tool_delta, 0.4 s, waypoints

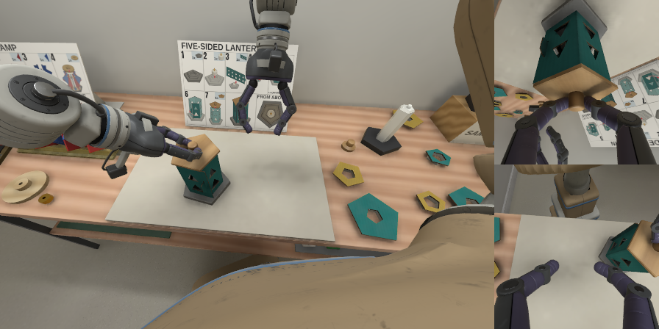R 37 278 302, -7 87 -49, -100 -3 7, 48, tips 0 -32 146, 0 32 146. L -123 300 265, 45 77 46, -71 0 70, 15, tips 0 16 146, 0 -16 146. Base. Head -20 54. Camera 482, 0 81 59, 100 0 0

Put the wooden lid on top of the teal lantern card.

R500500500500500500501t500501500i500499500 L504499504500500500490t500499499i500503499 B500500500
